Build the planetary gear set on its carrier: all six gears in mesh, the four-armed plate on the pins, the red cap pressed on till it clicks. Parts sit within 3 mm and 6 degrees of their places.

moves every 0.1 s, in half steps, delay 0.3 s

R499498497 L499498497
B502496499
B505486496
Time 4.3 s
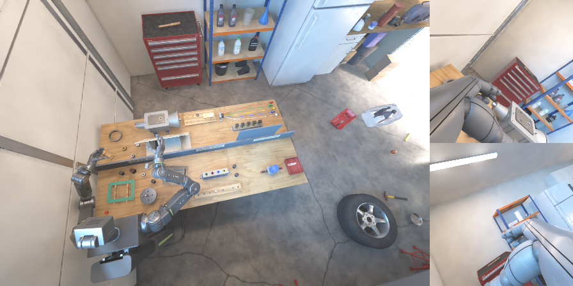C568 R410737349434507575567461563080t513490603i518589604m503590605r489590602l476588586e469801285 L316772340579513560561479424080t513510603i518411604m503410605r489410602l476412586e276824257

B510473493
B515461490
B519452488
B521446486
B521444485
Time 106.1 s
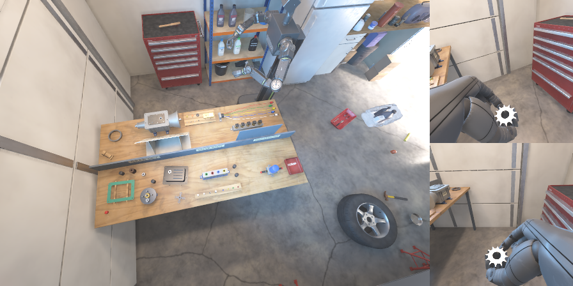C568 R553797648494575434401500510015t513520604i512557605m506537553r491536547l481535543e627769729 L566810569493586551599500514015t513481604i512444605m506462553r492464547l482465543e643769496

B444501493
B448500493
B452500494
B457500494
B462501495
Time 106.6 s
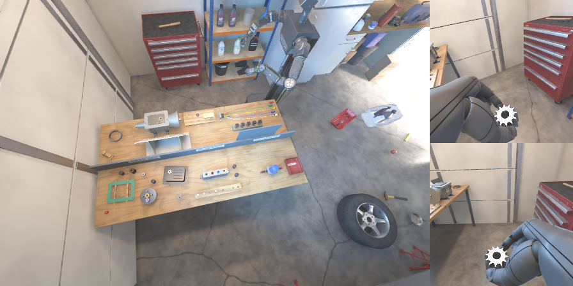C568 R587797656492575434401500513015t513520604i512557605m506537553r491536547l481535543e664769735 L598810577495586551599500511015t513481604i512444605m506462553r492464547l482465543e673769502

B467501496
B473500497
B479500497
B485500498
B491500499
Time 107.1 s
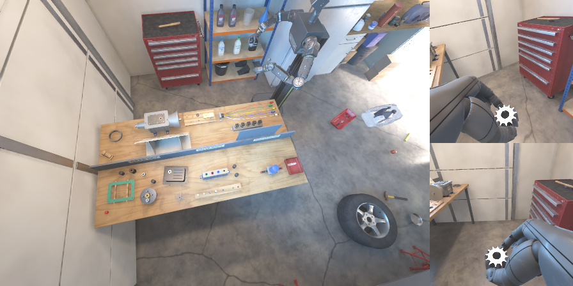C568 R609797661490575435401500515015t513520604i512557605m506537553r491536547l481535543e689769739 L618810582496586551600500509015t513481604i512444605m506462553r492464547l482465543e693769505

B496501499
B497505499
B493513498
Lt502485496 B488523497
B484532496
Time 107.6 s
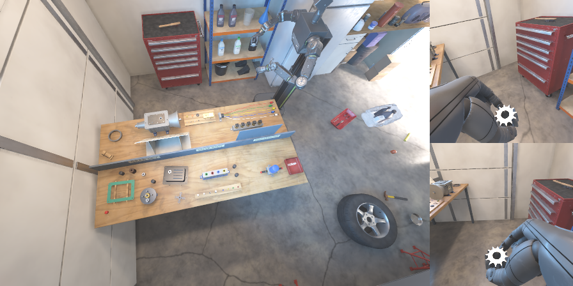C568 R615798662490575435401500516015t513520604i512557605m506537553r491536547l481535543e697769740 L624810583496586551600500508015t513481604i512444605m506462553r492464547l482465543e700769506

B480540495
B477547494
B474552494
B472556493
B471559492
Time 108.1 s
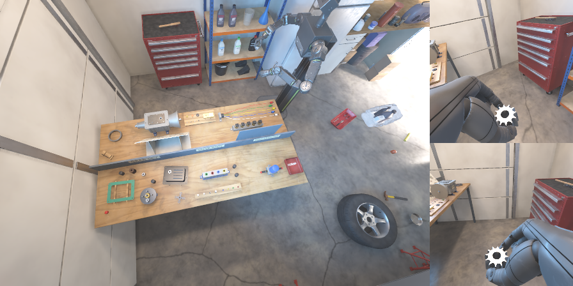C568 R626797648489575435401500517015t513520604i512558605m506537553r491536547l481535543e707769727 L633810569497586551600500507015t513481604i512444605m506462553r492464547l482465543e707769493

B471560492
B470560492
B471559492
B472556493
B475551494
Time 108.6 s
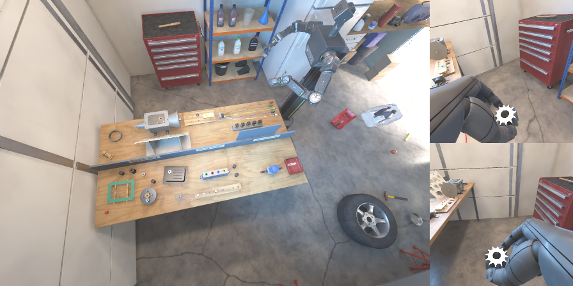C568 R645798621487575435402500520015t513520604i512558605m506537553r491536547l481535543e728769699 L650810542498586551600500504015t513481604i512444605m506462553r492464547l482465543e721769465

B477546494
B481539495
B484531496
B489523497
B493514498
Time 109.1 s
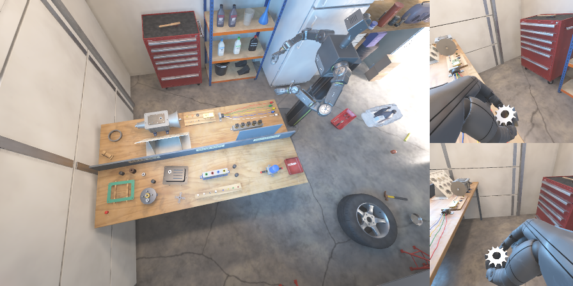C568 R661797596485575436403500522015t513520604i512557605m506537553r491536547l481535543e747769671 L665810517500586552600500501015t513481604i512444605m506462553r492464547l482465543e735769438

B497506499
B499504499
B499507499
B497513499
B495519498
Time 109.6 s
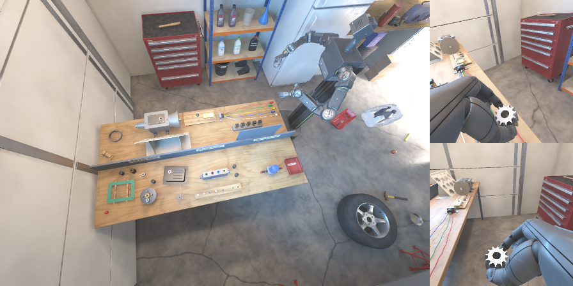C568 R667797589485575436403500523015t513520604i512557605m506537553r491536547l481535543e754769660 L669810509500586552600500501015t513481604i512444605m506462553r492464547l482465543e739769427

B494524497
B493529497
B492534497
B491538496
B490542495
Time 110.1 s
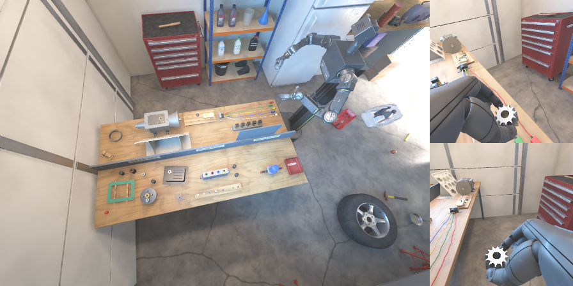C568 R670797580484575436403500524015t513520604i512557605m506537553r491536547l481535543e757769652 L672810501500586551600500500015t513481604i512444605m506462553r492464547l482465543e741769419

B489546495
B488550495
B487554494
B486557493
B486560493
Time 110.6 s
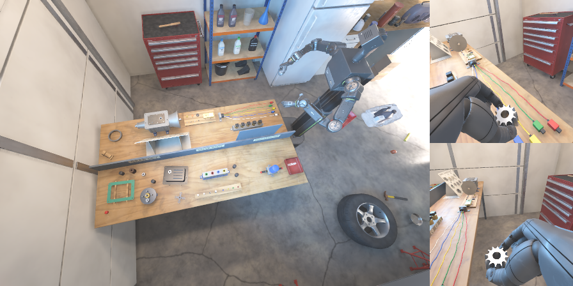C568 R676798560484575436403500525015t513520604i512558605m506537553r491536547l481535543e765769631 L676810480501586551600500498015t513481604i512444605m506462553r492464547l482465543e745769399

B486563493
B485565493
B484566493
B484568493
B484569493
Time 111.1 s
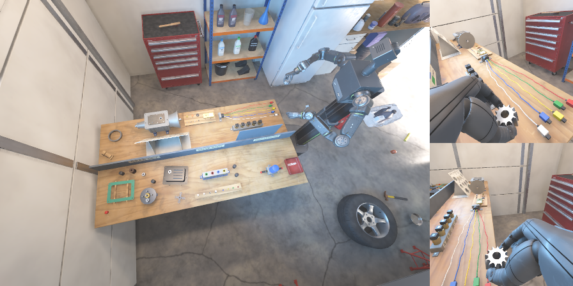C568 R685798530482575436404500528015t513520604i512558605m506537553r491536547l481535543e775769600 L683810451503586551600500496015t513481604i512444605m506462553r492464547l482465543e749769368

B484569492
B484570492
B484570492
B483569493
B484568493
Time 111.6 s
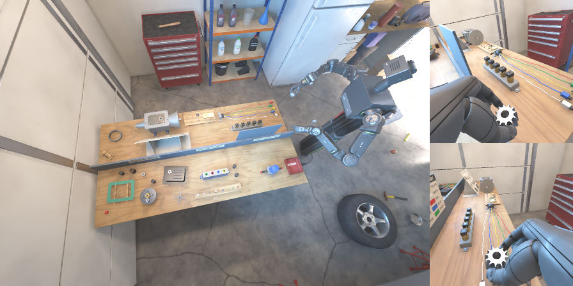C568 R694798495480575437405500531015t513520604i512557605m506537553r491536547l481535543e786769563 L691810416504586551600500493015t513481604i512444605m506462553r492464547l482465543e754769332

B484566493
B485564493
B485562493
B486560493
B487557494
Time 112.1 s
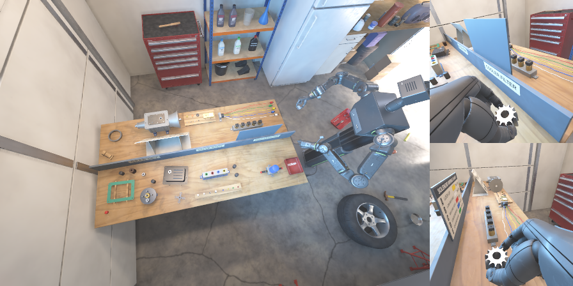C568 R703797460478575438406500533015t513520604i512557605m506537553r491536547l481535543e797769525 L697810381506586551599500490015t513481604i512444605m506462553r492464547l482465543e757769295

B487554494
B488551494
B489547495
B490542496
B491537496
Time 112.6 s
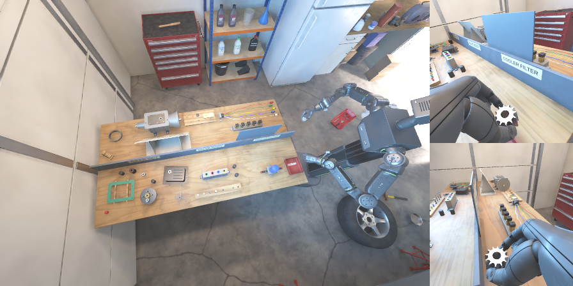C568 R709798431477575438407500536015t513520604i512557605m506537553r491536547l481535543e805769493 L701810351507586551599500487015t513481604i512444605m506462553r492464547l482465543e760769264

B492533496
B493529497
B495524497
B496518498
B497513499
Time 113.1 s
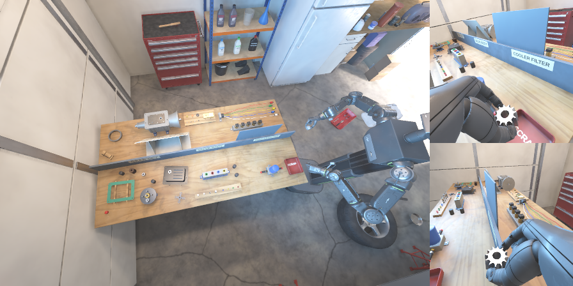C568 R712798411476575439407500537015t513520604i512557605m506537553r491536547l481535543e810769470 L703810332508586551599500486015t513481604i512444605m506462553r492464547l482465543e761769242

B498508499
B499504499
B500505499
B500513499
B499523497
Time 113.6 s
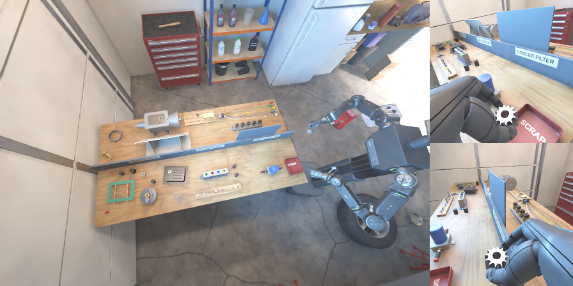C568 R714798403475575439407500538015t513520604i512557605m506537553r491536547l481535543e811769461 L704810324508586551599500485015t513481604i512444605m506462553r492464547l482465543e761769233

B499532496
Lt500486497i502514496 B499541495
Rt502515496 B499548494
B499553493
B500557493
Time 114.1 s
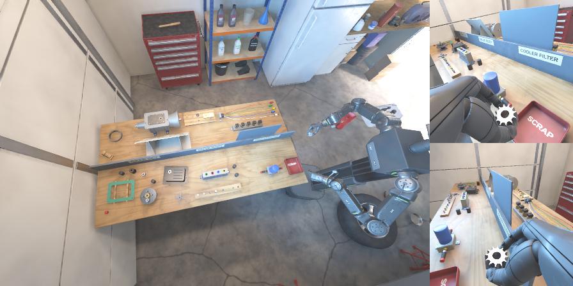C568 R713798394475575439408500538015t513520604i512558605m506537553r491536547l481535543e812769452 L703810315508586551599500484015t513481604i512444605m506462553r492464547l482465543e759769224

B500561493
B499564492
B499565492
B499564492
B499562492
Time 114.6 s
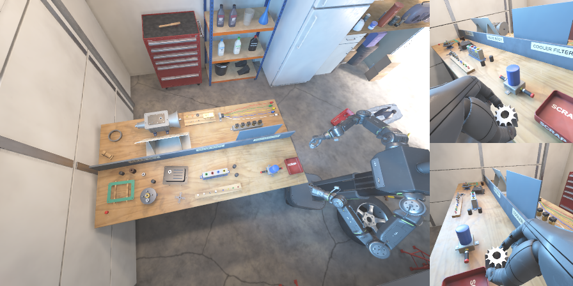C568 R711798366473575439409500541015t513520604i512558605m506537553r491536547l481535543e811769422 L698810288510586550598500482015t512481604i512444605m506462553r492464547l482465543e753769196

B499559492
Lt502486497 B500554493
B500548494
B499542495
B499534496
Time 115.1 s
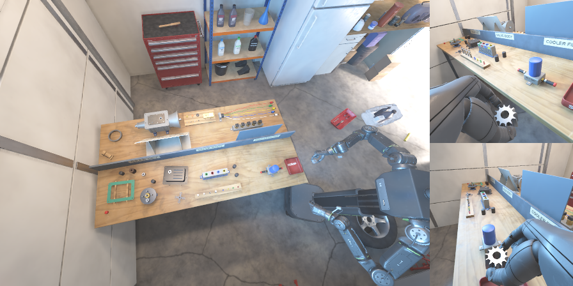C568 R708797335471575441410500544015t513520604i512558605m506537553r491536547l481535543e810769388 L693810256511586550598500479015t512481604i512444605m506462553r492464547l482465543e744769164

B500526497
B500517498
hold
hold
hold
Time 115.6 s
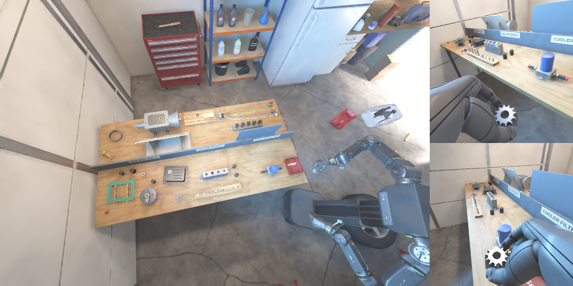C568 R705797317470575441411500545015t513520604i512558605m506537553r491536547l481535543e808769367 L689810239512586550597500477015t512481604i512444605m506462553r492464547l482465543e739769144

hold
hold
hold
hold
hold
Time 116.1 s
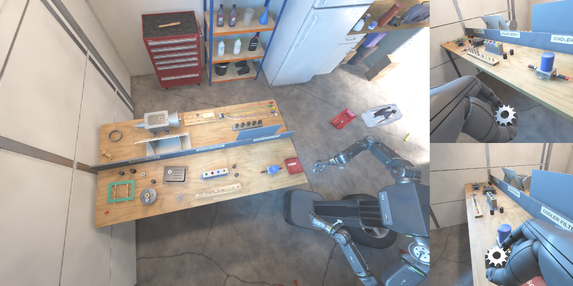C568 R705798318470575441411500545015t513520604i512558605m506537553r491536547l481535543e808769366 L689810240512586550597500477015t512481604i512444605m506462553r492464547l482465543e738769143

hold
hold
B503503499
Rt500515496 B509509498
B516517497
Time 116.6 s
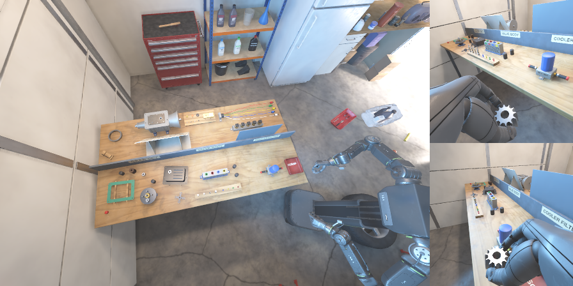C568 R705798317470575441411500545015t513520604i512558605m506537553r491536547l481535543e808769366 L689810239512586550597500477015t512481604i512444605m506462553r492464547l482465543e738769143

B523525496
B530532495
Lt503486496 B536538494
B540542493
B543545492
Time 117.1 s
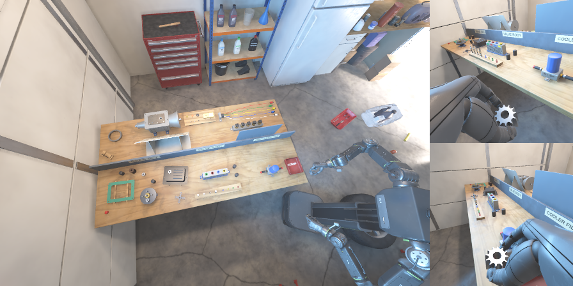C568 R697797312469575441411500546015t512520604i512558605m506537553r491536547l481535543e801770360 L680810234512586550597500476015t512481604i512444605m506462553r492464547l482465543e730769138

B545547492
B546548491
B545548491
B543546492
B541543493
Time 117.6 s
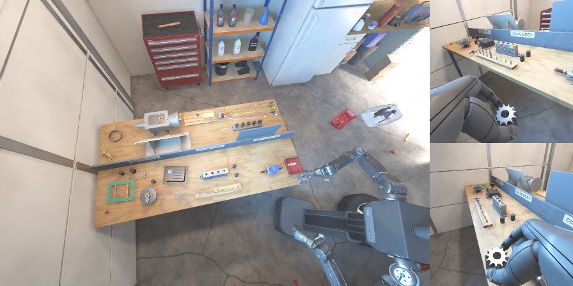C568 R671798296468575442413500549015t512520604i512558605m506537553r491536547l481535543e778769343 L651810219514586549596500473015t514481604i512444605m506462553r492464547l482465543e700769122

B537538494
B531533494
Lt500486497 B525527495
B518520496
B511512498
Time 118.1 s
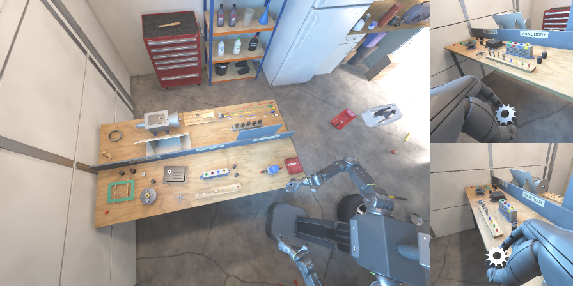C568 R645798281467575443414500551015t512520604i512558605m506537553r491536547l481535543e753769325 L624811205516586549596499471015t514481604i512444605m506462553r492464547l482465543e669769106

Rt502515496
B503501500
B505501500
B508502499
B512504498
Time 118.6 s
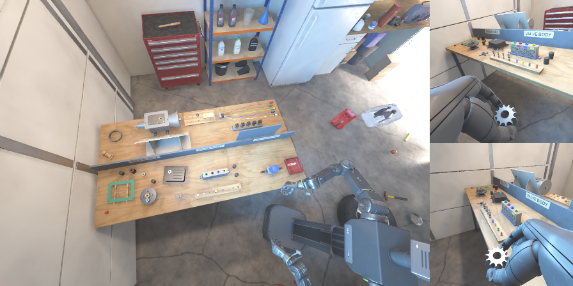C568 R637797277466575444415500552015t512520604i512558605m506537553r491536547l481535543e744769318 L615810200516586549595500470015t513481604i512444605m506462553r492464547l482465543e657769101

B516505498
B519507498
B521507497
B525508497
B528509497
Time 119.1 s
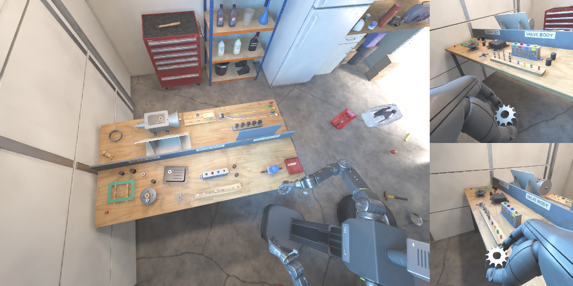C568 R631798278466575444415500552015t513520604i512558605m506537553r491536547l481535543e738769318 L609810201516586549595500469015t513481604i512444605m506462553r492464547l482465543e651769101

B531511496
B534511496
B537512496
B539513495
B542514494
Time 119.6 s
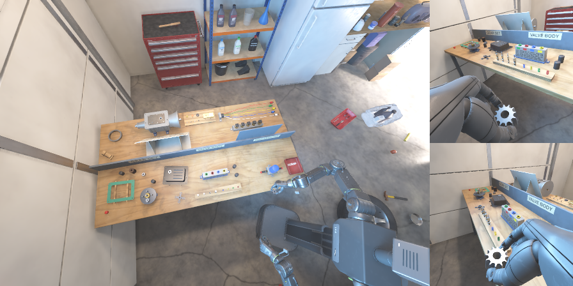C568 R617798279465575444416500554015t513520604i512558605m506537553r491536547l481535543e725769317 L593810203517586549595500468015t513481604i512444605m506462553r492464547l482465543e635769102

B544514494
B547515495
B549516494
B551517494
B553518493
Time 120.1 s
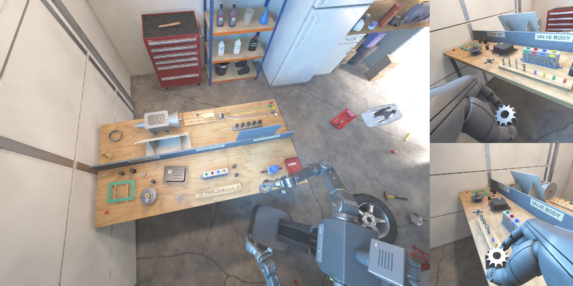C568 R595798280464575445417500555015t513520604i512558605m506537553r491536547l481535543e704769317 L570810205518586548594500466015t513481604i512444605m506462553r492464547l482465543e610769103

B555518493
B557518493
B558519493
B559520493
B560520493
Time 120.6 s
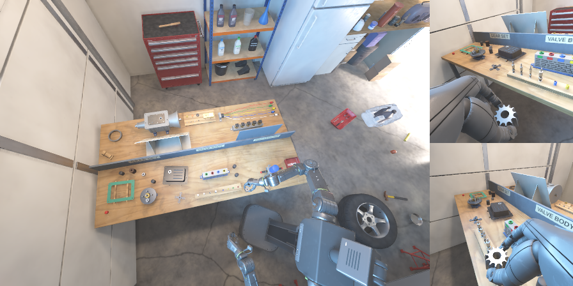C568 R566798283462575446418500557015t513520604i512558605m506537553r491536547l481535543e677769316 L539810208519586548593500464015t513481604i512444605m506462553r492464547l482465543e578769105

B562520493
B563520492
B563520492
Rt503515496 B563521492
B563521492
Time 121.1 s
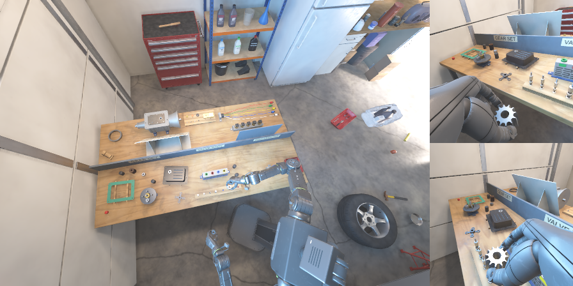C568 R534797287461575447420500559015t513520604i512558605m506537553r491536547l481535543e646769317 L505810212520586547592500461015t513481604i512444605m506462553r492464547l482465543e541769109

B563521492
B564521492
B564521492
B563520493
B562520493
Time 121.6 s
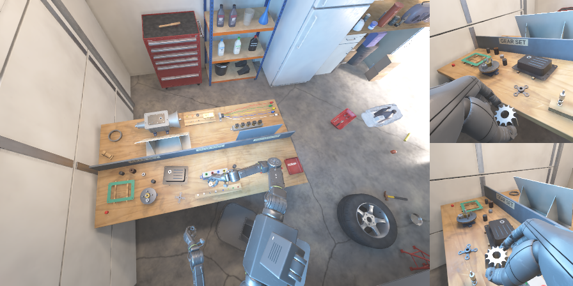C568 R500798292459575448421500562015t514520604i512558605m506537553r491536547l481535543e613769319 L469810218522586547591500458015t513481604i512444605m506462553r492464547l482465543e502769114

B561520492
B560520492
Rt500515496 B559519493
B558519493
B556518493
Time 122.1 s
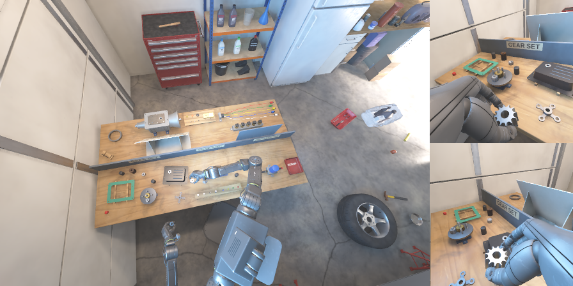C568 R467798298458575449423500564015t514520604i512558605m506537553r491536547l481535543e580769322 L433810226523586546590500456015t513481604i512444605m506462553r492464547l482465543e463769120

B555518493
B553517494
B551517494
B549516494
B547516494
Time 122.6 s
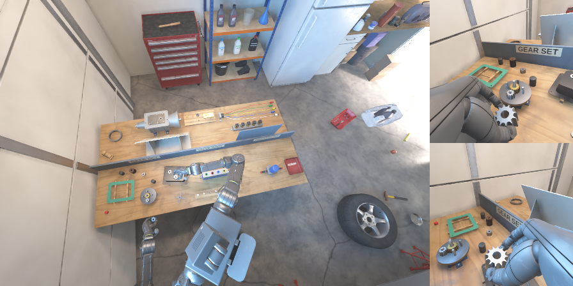C568 R437798304456575450425500566015t513520604i512558605m506537553r491536547l481535543e551769325 L401810233524586545588500453015t513481604i512444605m506462553r492464547l482465543e428769126

B544515495
B541514495
B539512495
B536512495
B534511496
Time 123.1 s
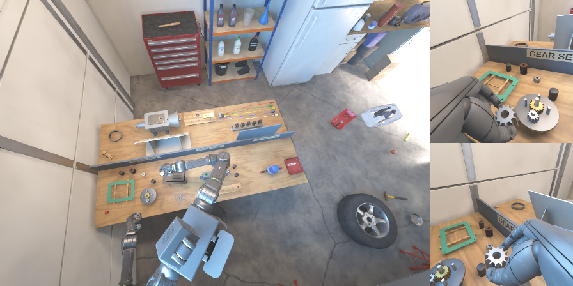C568 R412798310455575451426500568015t513520604i512558605m506537553r491536547l481535543e526769328 L375810239525586545587499451015t513481604i512444605m506462553r492464547l482465543e398769132

B531510496
B527509497
B524508497
B521507497
B518506498
